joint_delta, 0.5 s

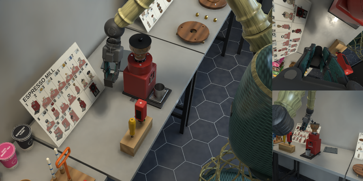R joints 145 9 12 106 7 -37 94, 734 -110 254, 3 31 -95, -100 8 0, 25. Torso joints 641. Base. Camera 376 972 1452, 14 -64 -75, -98 -21 0

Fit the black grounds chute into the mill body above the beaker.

R498501500499500502499490 B430500499
